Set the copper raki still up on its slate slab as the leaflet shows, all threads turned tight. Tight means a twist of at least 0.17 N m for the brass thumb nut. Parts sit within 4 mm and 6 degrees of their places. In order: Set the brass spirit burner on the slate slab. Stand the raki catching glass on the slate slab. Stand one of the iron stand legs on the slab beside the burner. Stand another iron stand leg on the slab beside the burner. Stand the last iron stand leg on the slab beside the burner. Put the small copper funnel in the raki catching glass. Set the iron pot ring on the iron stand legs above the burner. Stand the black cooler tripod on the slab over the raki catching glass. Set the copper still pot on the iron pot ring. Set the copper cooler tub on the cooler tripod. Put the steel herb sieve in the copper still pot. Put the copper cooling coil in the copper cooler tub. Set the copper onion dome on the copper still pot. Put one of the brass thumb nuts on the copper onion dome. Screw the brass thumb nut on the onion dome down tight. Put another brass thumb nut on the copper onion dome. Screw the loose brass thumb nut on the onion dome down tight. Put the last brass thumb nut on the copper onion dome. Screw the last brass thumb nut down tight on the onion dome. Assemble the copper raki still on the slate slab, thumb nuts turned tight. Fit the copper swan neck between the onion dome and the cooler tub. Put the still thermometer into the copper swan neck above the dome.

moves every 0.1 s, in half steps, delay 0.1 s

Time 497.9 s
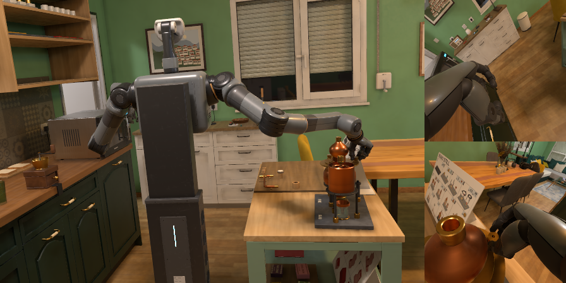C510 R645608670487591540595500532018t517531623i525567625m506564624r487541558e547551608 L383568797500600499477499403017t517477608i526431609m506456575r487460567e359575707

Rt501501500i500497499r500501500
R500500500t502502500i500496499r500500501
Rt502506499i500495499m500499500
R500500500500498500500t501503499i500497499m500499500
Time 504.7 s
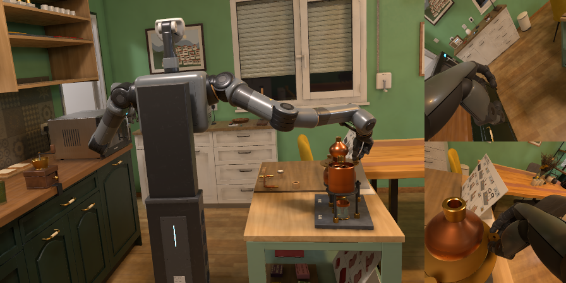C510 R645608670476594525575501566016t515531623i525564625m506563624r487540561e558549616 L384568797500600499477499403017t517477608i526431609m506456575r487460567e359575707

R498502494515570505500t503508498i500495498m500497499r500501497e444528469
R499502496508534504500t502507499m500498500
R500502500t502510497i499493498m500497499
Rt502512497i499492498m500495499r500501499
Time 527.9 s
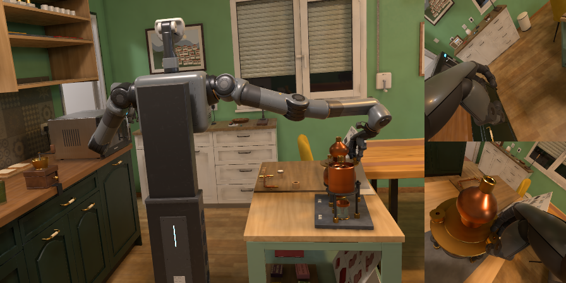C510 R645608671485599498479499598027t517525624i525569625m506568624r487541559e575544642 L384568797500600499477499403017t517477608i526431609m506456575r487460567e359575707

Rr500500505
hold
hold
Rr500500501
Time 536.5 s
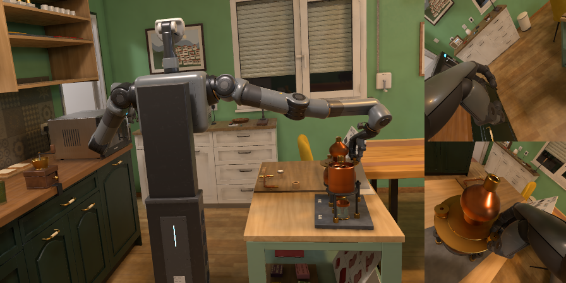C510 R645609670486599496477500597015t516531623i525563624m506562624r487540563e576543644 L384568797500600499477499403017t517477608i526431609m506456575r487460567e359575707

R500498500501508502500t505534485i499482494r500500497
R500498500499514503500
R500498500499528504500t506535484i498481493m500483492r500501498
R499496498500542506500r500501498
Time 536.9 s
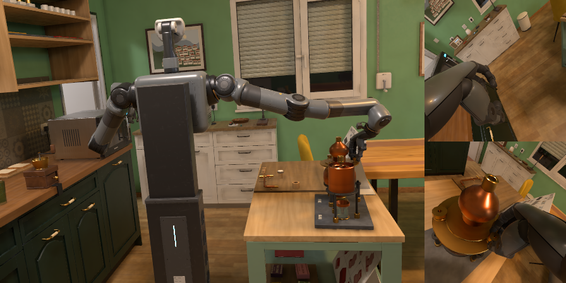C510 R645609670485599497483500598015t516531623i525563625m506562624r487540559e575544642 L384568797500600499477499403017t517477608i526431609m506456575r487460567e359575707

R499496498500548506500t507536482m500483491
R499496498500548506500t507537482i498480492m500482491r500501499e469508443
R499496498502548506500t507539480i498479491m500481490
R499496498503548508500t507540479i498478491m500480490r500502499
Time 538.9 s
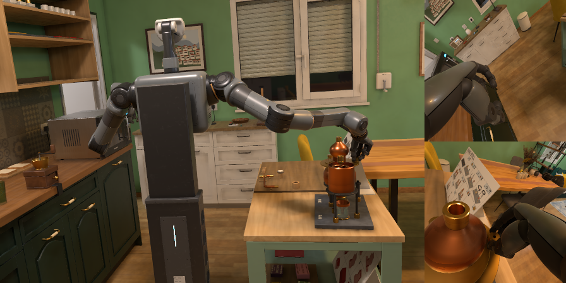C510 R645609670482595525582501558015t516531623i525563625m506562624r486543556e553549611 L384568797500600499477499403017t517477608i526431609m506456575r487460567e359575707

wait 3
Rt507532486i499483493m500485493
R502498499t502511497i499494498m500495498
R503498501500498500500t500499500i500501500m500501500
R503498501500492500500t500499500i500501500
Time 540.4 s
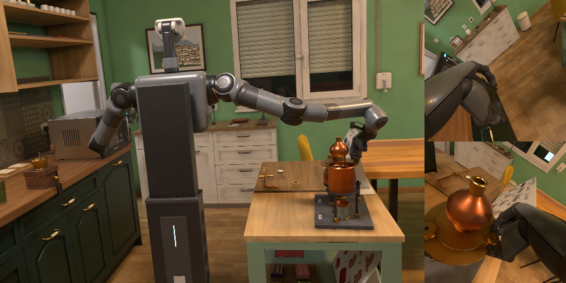C510 R646609671481598502510500599031t516523623i526570625m506571624r487542561e570546632 L384568797500600499477499403017t517477608i526431609m506456575r487460567e359575707

Rt500501500i500499500r500499504
hold
hold
hold
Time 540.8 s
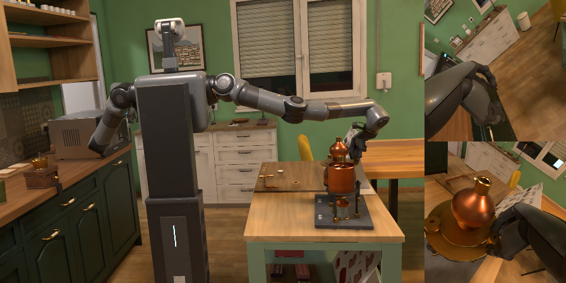C510 R645609670482598500500499600028t517524624i526569625m506569624r487540567e572545635 L384568796500600499477499403017t517477608i526431609m506456575r487460567e359575707

Rt500505500i499494500m500496500
hold
R500498500i499493499m500496500
Rt500499500i499493499m500495500
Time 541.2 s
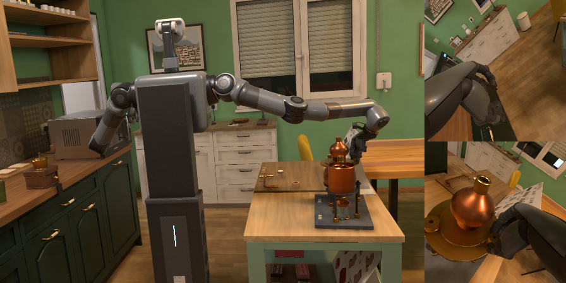C510 R645609671482598500500500600022t517527624i525565625m506566624r487540567e572545635 L384568797500600499477499403017t517477608i526431609m506456575r487460567e359575707

Ri500498499
Rm500495500
Rt501511498i500495499m500498499r500500499
Rt503526492i499488496m500492496r500500497
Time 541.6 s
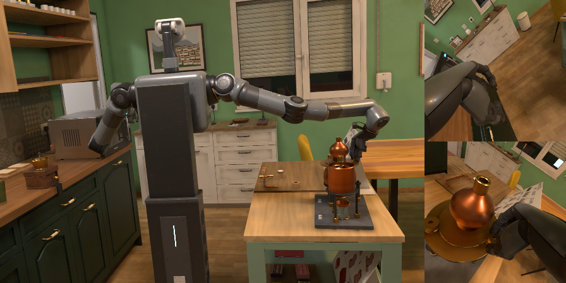C510 R645609671482598500500500600020t517526624i525563625m506562625r487540567e572545636 L384568797500600499477499403017t517477608i526431609m506456575r487460567e359575707

Rt504533487i499484494m500488493
Rt504530488i499484494r500500497
Rt504532487i498482493m500485493r500500497
Rt505535484i498479492m500484492r500500497
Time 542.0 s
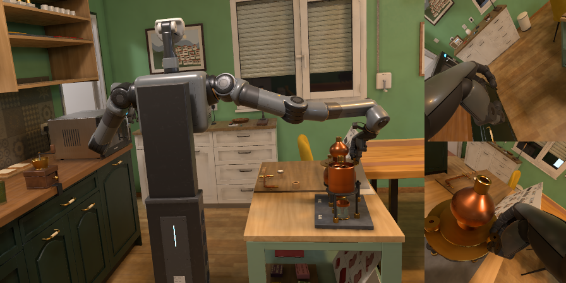C510 R645609671482598500500500600016t516530623i525562625m506562624r487540563e572545636 L384568797500600499477499403017t517477608i526431609m506456575r487460567e359575707

R500498500500502500500t506539481i498478491m500482491r500500497
Rt505533486i498481493m500485493r500500497
R502498499500506500500t505529488i499483494m500487494
R502498499500510500500r500501497
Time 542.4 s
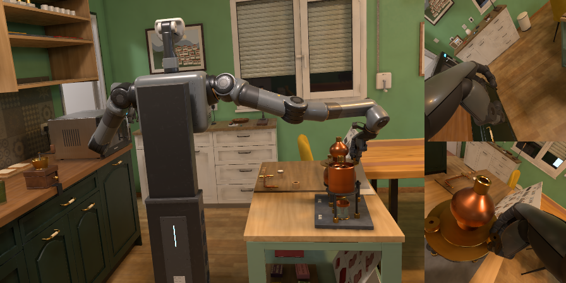C510 R645609671481598500501500600015t515530623i525562625m506562624r487540560e572545635 L384568797500600499477499403017t517477608i526431609m506456575r487460567e359575707

R500498500499520503500t506531487i498482493m500486494
R501498497499534504500t507535484i498479491m500484492
R501498497502544506500t508539481i498478490m500482491r500501499
R499498498503548508500t509540480i498477490m500481490e469504450
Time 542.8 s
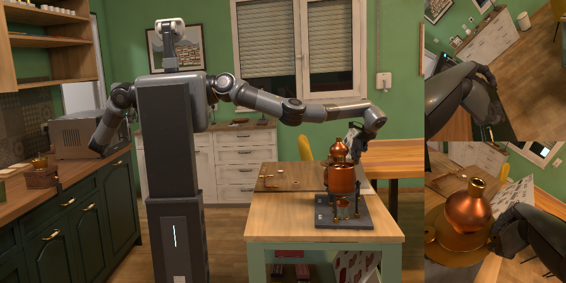C510 R645609670480598504520500598015t514530623i525562625m506562624r487541557e569547630 L384568797500600499477499403017t517477608i526431609m506456575r487460567e359575707

R499498498503548508500r500501499
R501500497504548505500i498477490
R501500497503538503500
R500500500
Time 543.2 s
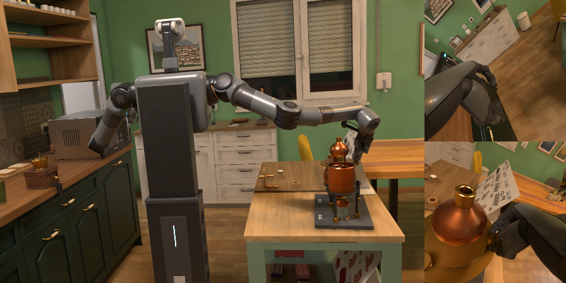C510 R645609670478597513552500586015t512531623i525562625m506562624r486542556e562548620 L384568797500600499477499403017t517477608i526431609m506456575r487460567e359575707

R501500502501506502500t513540480
hold
hold
R501500497501520502500
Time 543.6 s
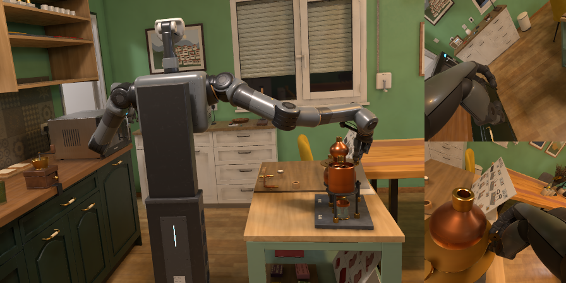C510 R645609670478596515556500583015t513530623i525561625m506562624r486542556e560548618 L384568797500600499477499403017t517477608i526431609m506456575r487460567e359575707

R501500497503536503500
R499500498503528503500
Rt513541479m500481491
R503500501
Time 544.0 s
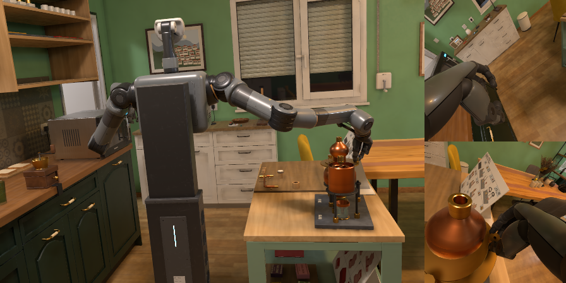C510 R645609670479596519569500572014t513531623i525561625m506562624r486542556e557549615 L384568797500600499477499403017t517477608i526431609m506456575r487460567e359575707

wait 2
Rt508524491i499487495m500489495
Rt501502500i500499500m500499500
Rt500499500i500501500m500501500
Rt500499500i500502500m500502500
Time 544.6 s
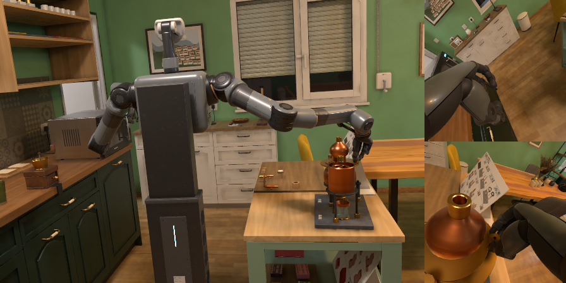C510 R645609670479596519569500572016t513529623i525561625m506562624r486542556e557549615 L384568797500600499477499403017t517477608i526431609m506456575r487460567e359575707

Rt500500499i500502500m500502500
Rt501499500i500503500m500503500
Rt502496500i501506500m500505500r500499503
Rt504496500r500499505
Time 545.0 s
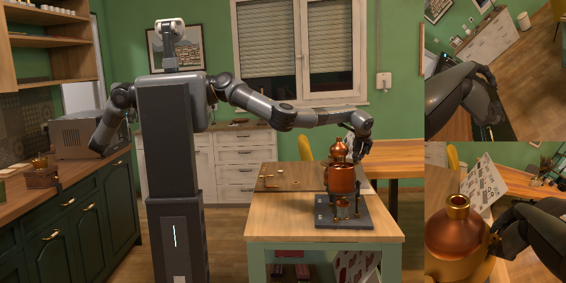C510 R646609670479596520569500572022t513526623i525564625m506565624r486542556e557549615 L384568797500600499477499403017t517477608i526431609m506456575r487460567e359575707

Rt504498500r500499505
Rt502500500m500501501r500499506
Rt501501500r500499505
Rt500501500r500499505
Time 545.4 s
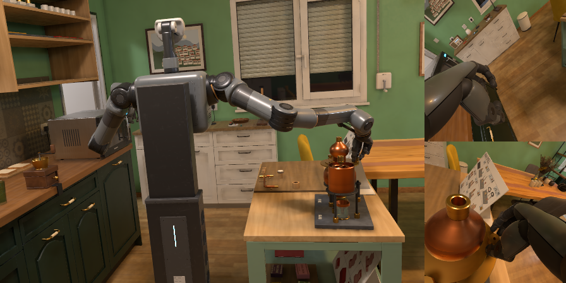C510 R646609670479596520569500572029t517523623i526569625m506569624r487541562e557549615 L384568797500600499477499403017t517477608i526431609m506456575r487460567e359575707

hold
hold
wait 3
R499498498
hold
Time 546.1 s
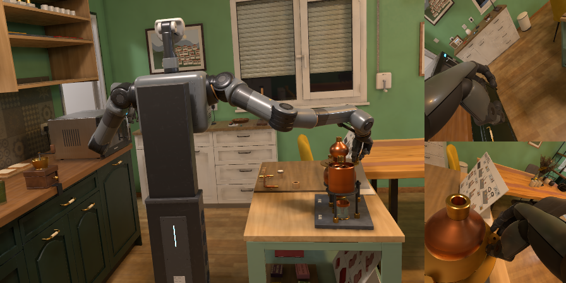C510 R645609670479596520569500572029t517524623i526569625m506569625r487540567e557549615 L384568797500600499477499403017t517477608i526431609m506456575r487460567e359575707

hold
R500498500
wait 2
Rt500498500i500502500m500503500
Rt500495500i500505500m500505500
hold
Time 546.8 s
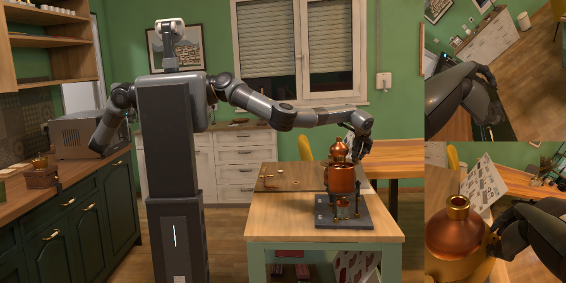C510 R645609670479596520569500572030t517523623i526570625m506570625r487540567e557548614 L384568797500600499477499403017t517477608i526431609m506456575r487460567e359575707

Rt500497500
R500496500
R500476500500498500500
R498452501499494498500
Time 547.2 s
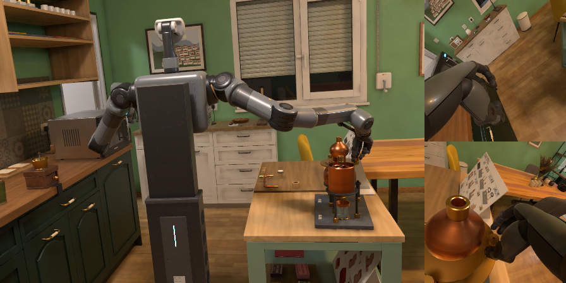C510 R645608670479596520569500572038t517520623i526574625m506574625r487540567e557548614 L384568797500600499477499403017t517477608i526431609m506456575r487460567e359575707

R498438501496482495500e508470493
R498436501495470491500e517468500
R499436503494464489500e519470506
R499438503494464489500
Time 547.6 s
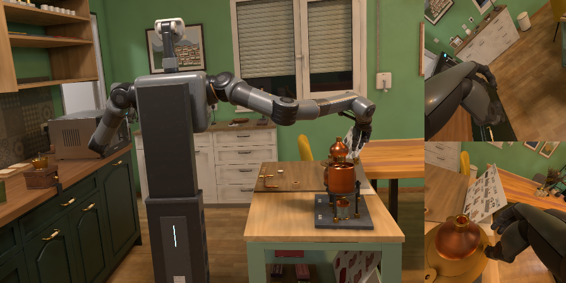C510 R645595670481597514557499582038t517520623i526574625m506574625r487540567e559543613 L384568797500600499477499403017t517477608i526431609m506456575r487460567e359575707

R497440503494464489500
R492446503495464491500
R486454503495464491500e510492509
R481464505497466491500e505508509
